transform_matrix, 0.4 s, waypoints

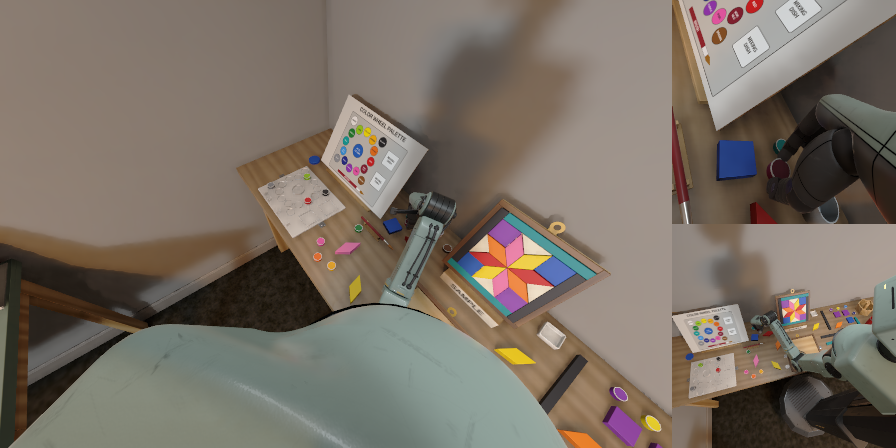R 652 60 70, 1 0 -100, 96 27 1, 12, tips 19 33 148, 21 76 150, 8 52 79, -13 50 71. Base. Camera 92 36 765, 49 29 -82, 51 -86 0
matrix: -0.274 0.962 0.007 0.652 0.962 0.274 0.001 0.060 -0.001 0.007 -1.000 0.070; gripper: 0.012; thumb: 0.019 0.033 0.148; index: 0.021 0.076 0.150; middle: 0.008 0.052 0.079; ring: -0.013 0.050 0.071
base: 0.000 0.000 0.000

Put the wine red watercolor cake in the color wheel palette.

matrix: -0.277 0.961 -0.001 0.595 0.961 0.277 0.002 0.169 0.002 0.000 -1.000 0.075; gripper: 0.000; thumb: 0.021 0.047 0.145; index: 0.022 0.062 0.146; middle: 0.008 0.054 0.076; ring: -0.013 0.051 0.068
